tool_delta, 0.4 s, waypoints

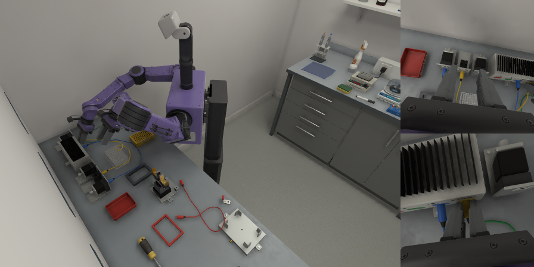R -664 1031 994, -38 86 -34, -67 0 74, 13. L -440 830 810, -50 73 -46, -67 0 74, 36. Base. Camera 1933, 2 69 72, 100 -3 0

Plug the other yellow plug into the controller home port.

R500500499500500500523 L473516497495475548523 B500500500
